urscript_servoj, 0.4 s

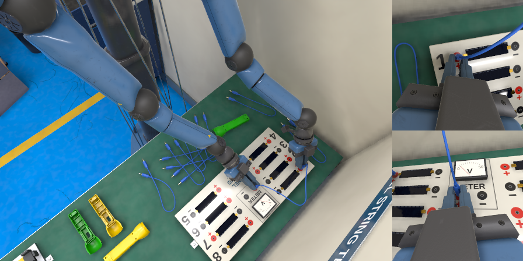R joints -42 23 32 -96 -24 110, 579 112 58, 85 22 -48, 25 -97 0, 12. L joints 18 21 53 21 -51 -41, 628 325 58, 48 -13 -87, -23 -97 2, 12. Torso joints 831. Base. Camera 629 -198 1011, -35 25 -90, 59 81 -1
servoj([-0.7327, 0.4034, 0.5669, -1.6692, -0.4189, 1.9213]) # right
rq_move(222) # right
servoj([0.3063, 0.3735, 0.9277, 0.3606, -0.8839, -0.7078]) # left
rq_move(222) # left
set_torso([0.831])
set_base([0.000, 0.000, 0.0000])

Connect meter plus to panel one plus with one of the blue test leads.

servoj([-0.7320, 0.4208, 0.5188, -1.7328, -0.4180, 1.9922]) # right
rq_move(255) # right
servoj([0.3063, 0.3767, 0.9213, 0.3599, -0.8842, -0.7077]) # left
rq_move(255) # left
